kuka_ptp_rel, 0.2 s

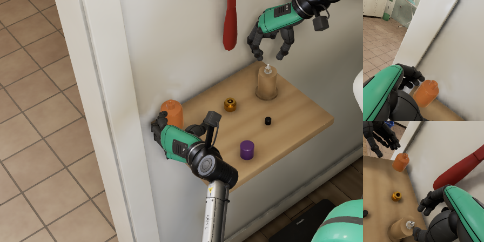R joints 61 78 -45 119 81 -62 9, 484 -278 128, 5 3 -100, 87 49 6, 29, tips 15 25 124, 24 69 126, 6 70 125, -10 40 66, -21 39 59. L joints 46 37 -58 113 2 -46 129, 557 -38 79, 39 -83 -41, -90 -43 0, 82, tips 15 2 124, 21 -95 125, 4 -95 125, -12 -96 122, -28 -97 106. Torso joints 229. Camera -20 659 1083, 43 -51 -74, -80 -59 -6

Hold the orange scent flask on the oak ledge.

R: PTP_REL {A1 0.04, A2 -0.02, A3 0.02, A4 -0.01, A5 0.02, A6 -0.05, A7 -0.01}
R: GRIP(29.6)
L: PTP_REL {A1 -1.82, A2 -4.93, A3 0.02, A4 0.38, A5 -8.28, A6 -10.27, A7 4.58}
